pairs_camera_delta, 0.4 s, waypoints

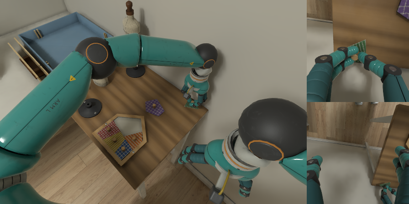R 137 166 390, -2 57 82, -85 -44 29, 126, tips 0 -75 146, 12 74 147, -12 74 147. L 155 -5 681, 3 55 84, -77 -52 36, 1, tips 0 8 145, 12 -7 146, -12 -14 147. Base. Camera 1418, 2 -57 -82

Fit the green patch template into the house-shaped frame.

R: position x=+0 y=+0 z=+0 | L: position x=-40 y=+6 z=-9 rotation rx=-0.6 ry=+23.4 rz=+33.3 grip=-1 thumb thumb_x=+0 thumb_y=-6 thumb_z=-2 index index_x=+0 index_y=+2 index_z=-1 middle middle_x=+0 middle_y=+9 middle_z=-3 | base forward=+0 left=+0 turn_left=+0.0
